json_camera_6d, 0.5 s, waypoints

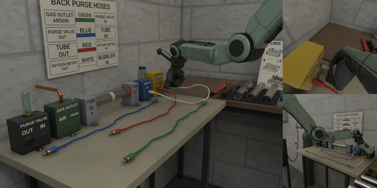R 137 -23 1338, -39 87 30, 55 -4 83, 0, tips 22 47 128, 25 64 130, 8 54 76, -13 51 68. Base. Camera 1207, -1 -97 -25
{"arm": {"position": [0.137, -0.023, 1.338], "rotation": [-0.737, -0.492, 0.463, 0.550, -0.039, 0.834], "gripper": 0.000, "thumb": [0.022, 0.047, 0.128], "index": [0.025, 0.064, 0.130], "middle": [0.008, 0.054, 0.076], "ring": [-0.013, 0.051, 0.068]}, "base": [0.000, 0.000, 0.000]}

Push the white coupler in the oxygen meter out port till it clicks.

{"arm": {"position": [0.135, -0.026, 1.339], "rotation": [-0.742, -0.491, 0.456, 0.544, -0.043, 0.838], "gripper": 0.000, "thumb": [0.023, 0.041, 0.128], "index": [0.024, 0.073, 0.130], "middle": [0.008, 0.051, 0.084], "ring": [-0.013, 0.051, 0.076]}, "base": [0.000, 0.000, 0.001]}
